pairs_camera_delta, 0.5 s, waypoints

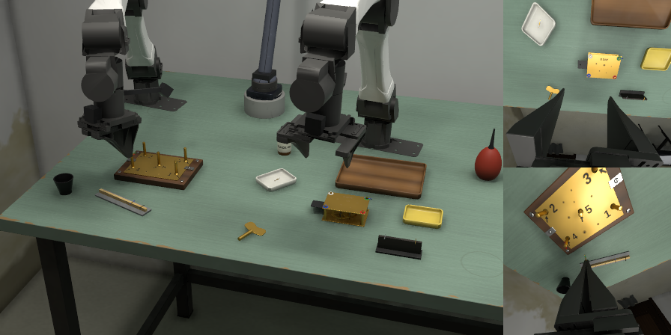R -244 -31 1416, -3 92 38, 77 26 -58, 1. L 135 -20 1267, -3 87 49, 90 23 -36, 75. Camera 742, -1 -87 -49

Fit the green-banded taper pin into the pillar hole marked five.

R: position x=+33 y=+5 z=+37 rotation rx=-0.5 ry=+2.8 rz=-0.8 grip=-1 | L: position x=+0 y=+0 z=+0 rotation rx=+0.0 ry=+0.1 rz=+0.0
